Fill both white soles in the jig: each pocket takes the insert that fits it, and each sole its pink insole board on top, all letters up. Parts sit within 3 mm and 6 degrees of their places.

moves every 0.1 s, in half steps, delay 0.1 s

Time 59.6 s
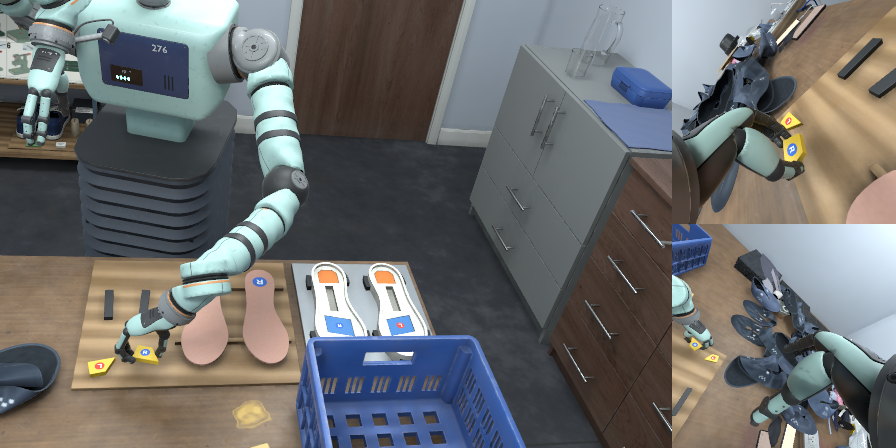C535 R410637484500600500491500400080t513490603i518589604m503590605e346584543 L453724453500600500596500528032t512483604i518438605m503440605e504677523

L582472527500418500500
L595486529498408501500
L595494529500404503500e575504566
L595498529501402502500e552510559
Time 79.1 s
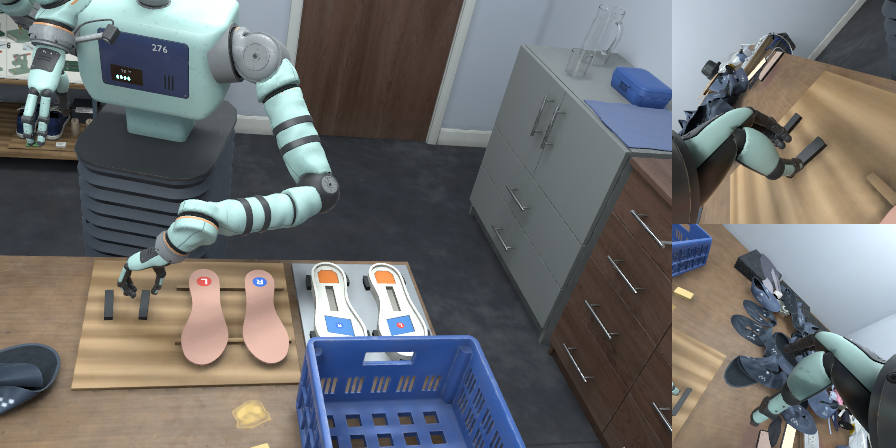C535 R410637484500600500491500400080t513490603i518589604m503590605e346584543 L442727493500600500599500514026t513480604i517442605m503441606e521688542

L500502503
hold
hold
hold
hold
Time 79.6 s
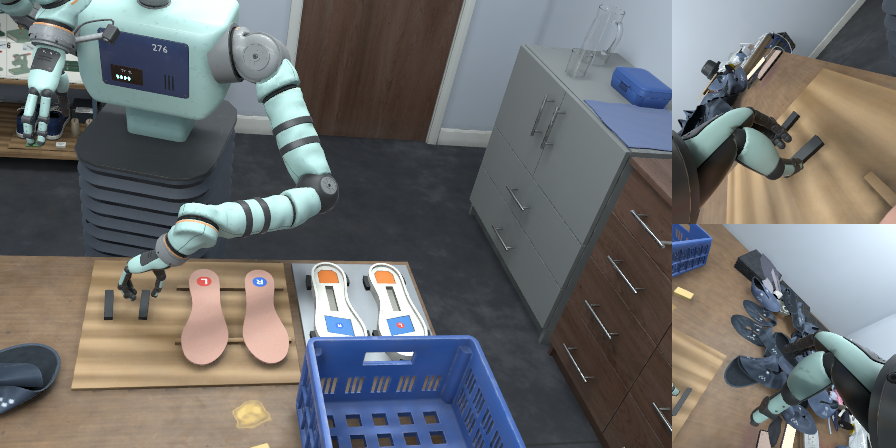C535 R410637484500600500491500400080t513490603i518589604m503590605e346584543 L442728493500600500599500515026t513480604i517442605m503441606e520689542

hold
L501498502
hold
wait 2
L498508501502500499500
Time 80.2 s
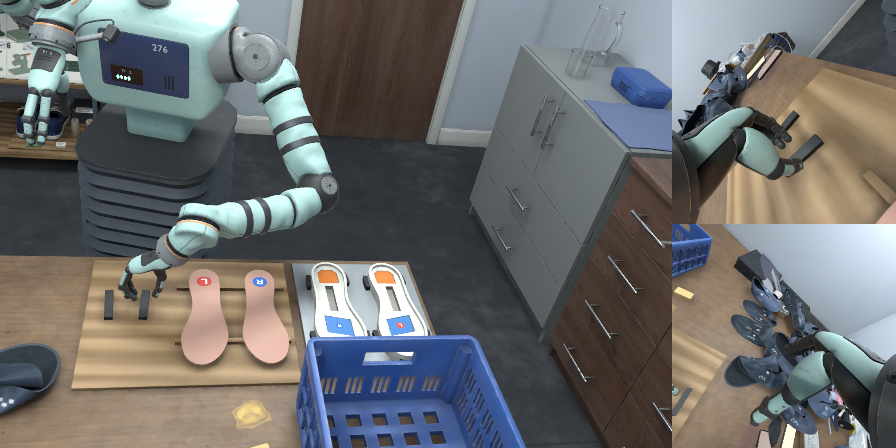C535 R410637484500600500491500400080t513490603i518589604m503590605e346584543 L443729493500600500599500515026t513480604i517442605m503441606e520689543

L498520501
L498524501
L500520503
hold
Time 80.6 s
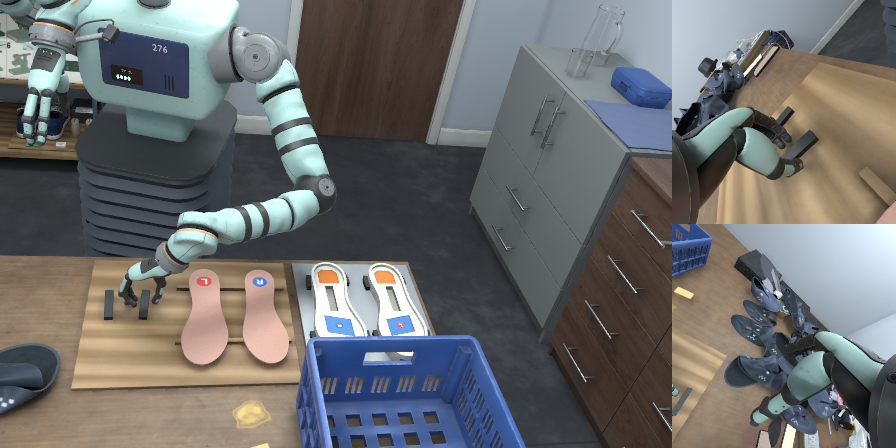C535 R410637484500600500491500400080t513490603i518589604m503590605e346584543 L443733493501600501599499515026t513480604i517442605m503441606e519690543

L498500501
hold
Lt500495500i500504500m500506499
Lt500490500i500510500
Lt500495500m500505500
